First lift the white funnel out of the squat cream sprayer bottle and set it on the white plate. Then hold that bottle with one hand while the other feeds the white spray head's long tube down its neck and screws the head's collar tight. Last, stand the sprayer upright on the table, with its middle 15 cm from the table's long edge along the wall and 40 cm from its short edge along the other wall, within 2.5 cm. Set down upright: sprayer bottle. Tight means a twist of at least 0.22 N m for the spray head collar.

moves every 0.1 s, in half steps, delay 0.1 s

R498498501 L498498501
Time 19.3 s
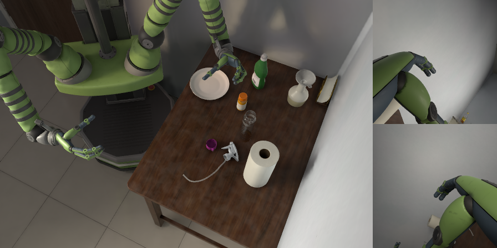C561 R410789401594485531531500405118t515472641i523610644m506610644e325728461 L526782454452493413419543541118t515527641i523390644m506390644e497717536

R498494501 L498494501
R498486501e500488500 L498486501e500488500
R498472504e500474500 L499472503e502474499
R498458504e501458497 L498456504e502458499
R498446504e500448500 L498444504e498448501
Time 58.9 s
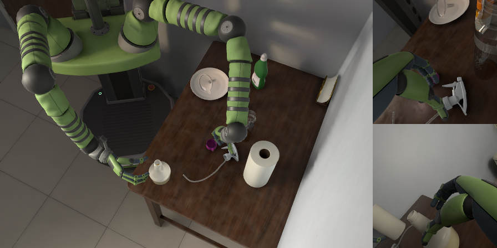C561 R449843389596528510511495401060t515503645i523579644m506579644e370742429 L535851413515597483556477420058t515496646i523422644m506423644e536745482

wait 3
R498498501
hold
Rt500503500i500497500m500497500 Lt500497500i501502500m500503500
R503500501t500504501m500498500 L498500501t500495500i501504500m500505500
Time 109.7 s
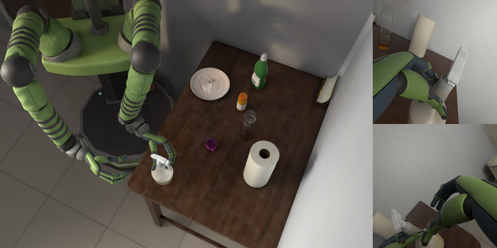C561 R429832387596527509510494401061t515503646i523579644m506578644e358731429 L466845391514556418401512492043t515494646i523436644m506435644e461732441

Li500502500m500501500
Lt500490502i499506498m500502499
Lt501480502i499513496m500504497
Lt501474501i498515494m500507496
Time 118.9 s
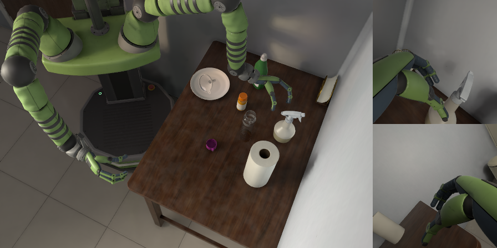C561 R429832387596527509511494401061t515503646i523579644m506578644e357731429 L593829457539555426409513461060t515497645i523421644m506421644e528712494

L478444539
L485458527
L490474517
hold
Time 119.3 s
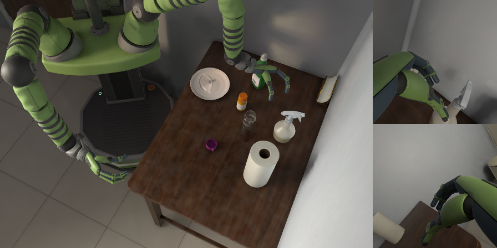C561 R429832387596527509510494401061t515503646i523579644m506578644e358732429 L590821462539555426409513461060t515497645i523421644m506421644e525705499

hold
L497496502
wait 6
L496496501
hold
hold
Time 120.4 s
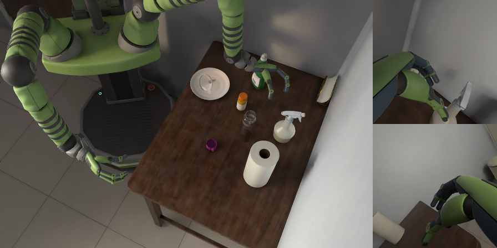C561 R430832387596527509510494401061t515503646i523579644m506578644e358731429 L590821463539555426409513461060t515497645i523421644m506421644e525704500

hold
hold
hold
hold
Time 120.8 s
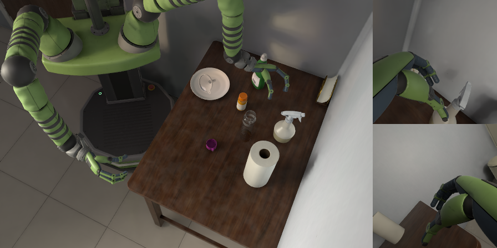C561 R430832387596527509510494401061t515503646i523579644m506578644e358731429 L590820463539555426409513461060t515497645i523421644m506421644e525704499

hold
hold
hold
hold
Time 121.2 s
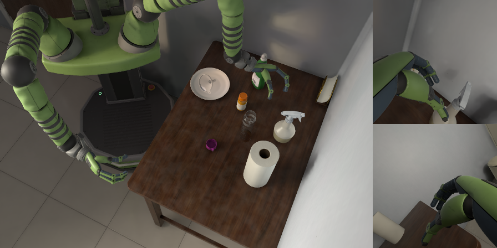C561 R430832387596527509510494401061t515503646i523579644m506578644e358731429 L590820463539555426409513461060t515497645i523421644m506421644e525704499

done
